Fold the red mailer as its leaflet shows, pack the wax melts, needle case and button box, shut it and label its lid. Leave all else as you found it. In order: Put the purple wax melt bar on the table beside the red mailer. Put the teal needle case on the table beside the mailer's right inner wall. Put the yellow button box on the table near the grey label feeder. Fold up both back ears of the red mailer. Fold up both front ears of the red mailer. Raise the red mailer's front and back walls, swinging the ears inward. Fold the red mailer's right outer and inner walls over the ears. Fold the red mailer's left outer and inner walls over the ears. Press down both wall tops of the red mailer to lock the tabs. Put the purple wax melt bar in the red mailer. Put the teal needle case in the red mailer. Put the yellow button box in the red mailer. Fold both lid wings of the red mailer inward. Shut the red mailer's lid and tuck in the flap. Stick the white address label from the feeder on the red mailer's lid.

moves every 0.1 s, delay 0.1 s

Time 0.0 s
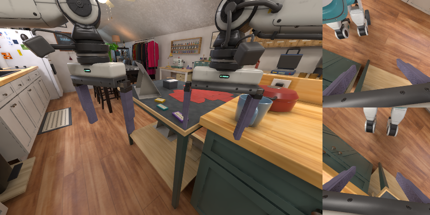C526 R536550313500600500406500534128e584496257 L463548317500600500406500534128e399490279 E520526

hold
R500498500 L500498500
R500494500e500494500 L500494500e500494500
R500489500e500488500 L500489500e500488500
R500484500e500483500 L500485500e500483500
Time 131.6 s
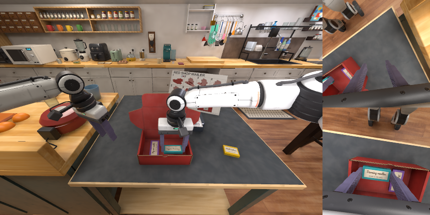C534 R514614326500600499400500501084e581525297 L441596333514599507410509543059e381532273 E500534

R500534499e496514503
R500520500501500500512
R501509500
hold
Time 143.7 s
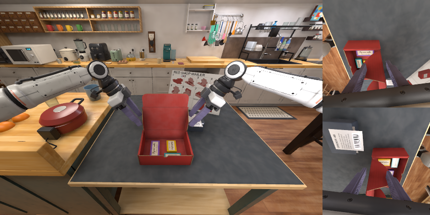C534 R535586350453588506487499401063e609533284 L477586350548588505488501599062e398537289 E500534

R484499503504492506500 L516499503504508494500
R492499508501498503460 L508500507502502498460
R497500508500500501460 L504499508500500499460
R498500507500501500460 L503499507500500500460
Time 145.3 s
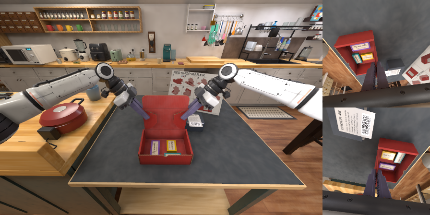C534 R527586354444583504500504400007e604536288 L485586355556583503502495600006e403540292 E500534

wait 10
R500500501501501500540 L500500501500499500540
R500500501501501500540 L500500501500499500540
R500500501500501500540 L500500500500498500540
R500500500500501500540 L500500500500498500540
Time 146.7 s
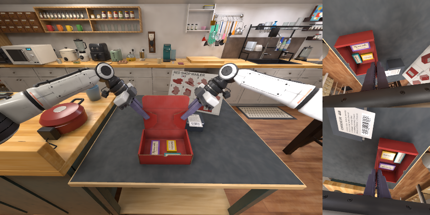C534 R527586354444583504500505400015e604536288 L485586355556583503502495600006e404540292 E500534

R499500500500501500525 L500500500500499500540
L500501500500500500521
hold
hold
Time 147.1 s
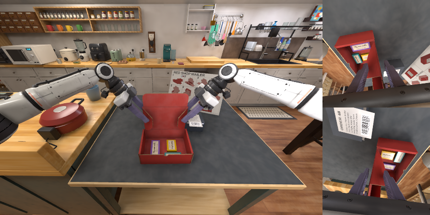C534 R527586354444583504499504400049e604536288 L485586355556583504501495600051e403540292 E500534

R501500500501500500506 L499500500500500500506
R516497494 L486498494
R534493487500500500500 L470496488500500500460e474497485
R538479488499501500500 L461497493500500501460
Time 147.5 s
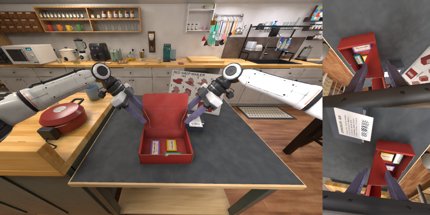C534 R532585352444583505499505400056e606536286 L480585353556583504501495600056e401540290 E500534

R531464494499502500460 L461500505499500502460
R518461499497507499460 L477511521496500506460
R505466501494513499460 L498520532495500509476
R497473502493516499500 L507516524497500507500
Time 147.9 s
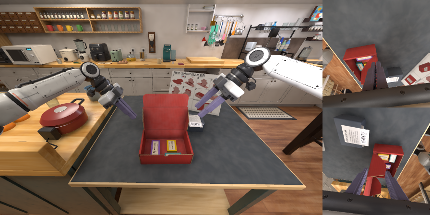C534 R543571350445583507490502400050e614532280 L468588358551586501501498600000e398540289 E500534

R493478502493517499461e495483500 L504507509
R489481501493516499500e493483501
R488482501493516499500
R491483502493517499500 L501499501500500501500
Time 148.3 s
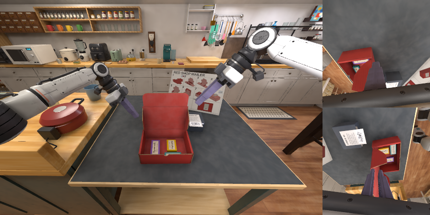C534 R540561351449585511465492407001e611524280 L469591362547588500501500600000e407540294 E500534

R491483502493517499500 L501500500
R490483501493517499500
R490482501493517499500
R490483502493517499500
